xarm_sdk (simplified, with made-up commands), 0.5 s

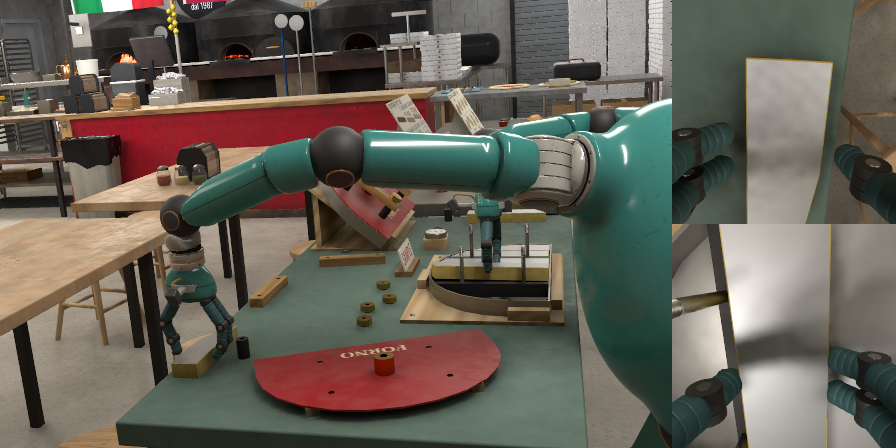R 363 145 62, -9 9 -99, 77 -62 -13, 50, tips 0 -34 145, 12 33 147, -12 33 146. L 352 756 24, 0 0 -100, 63 78 1, 63, tips 0 41 146, 12 -39 147, -12 -39 147. Base. Camera -946 1016 522, 90 -37 -22, -40 -91 -8
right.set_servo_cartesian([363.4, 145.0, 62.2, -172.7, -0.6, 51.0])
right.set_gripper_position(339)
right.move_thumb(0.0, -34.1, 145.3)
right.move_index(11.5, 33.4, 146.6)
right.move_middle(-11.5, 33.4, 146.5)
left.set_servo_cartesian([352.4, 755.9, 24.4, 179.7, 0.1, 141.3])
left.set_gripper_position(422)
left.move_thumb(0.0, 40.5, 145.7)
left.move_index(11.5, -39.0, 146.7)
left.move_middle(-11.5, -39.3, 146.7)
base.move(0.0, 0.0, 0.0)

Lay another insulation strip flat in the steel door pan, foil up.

right.set_servo_cartesian([360.4, 148.9, 52.1, -179.6, -0.7, 51.1])
right.set_gripper_position(239)
right.move_thumb(0.0, -20.8, 142.5)
right.move_index(11.5, 23.4, 144.7)
right.move_middle(-11.5, 23.4, 144.6)
left.set_servo_cartesian([352.3, 755.9, 24.5, 179.7, 0.1, 141.3])
left.set_gripper_position(423)
left.move_thumb(0.0, 40.8, 145.8)
left.move_index(11.5, -39.4, 146.7)
left.move_middle(-11.5, -39.6, 146.7)
base.move(0.1, -0.1, 0.0)
